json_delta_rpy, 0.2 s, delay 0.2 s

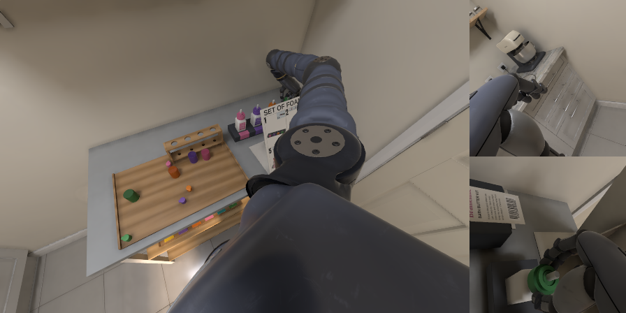R 287 -796 131, -1 0 -100, -92 -40 1, 34, tips 15 22 124, 23 71 125, 6 71 125, -10 43 56, -22 42 51. L 429 420 316, 32 11 -94, -88 -32 -34, 96, tips 15 12 123, 21 -106 124, 4 -106 125, -13 -107 122, -28 -104 102. Base. Head -54 55. Camera 92 -58 633, 34 -46 -82, -81 -59 0

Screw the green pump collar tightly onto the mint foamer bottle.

{"right": {"grip": 0.37, "thumb": {"thumb_x": -2.0, "thumb_y": -19.8, "thumb_z": 4.1}, "index": {"index_x": 1.1, "index_y": 10.7, "index_z": 2.0}, "middle": {"middle_x": 0.0, "middle_y": 9.6, "middle_z": 2.1}}}
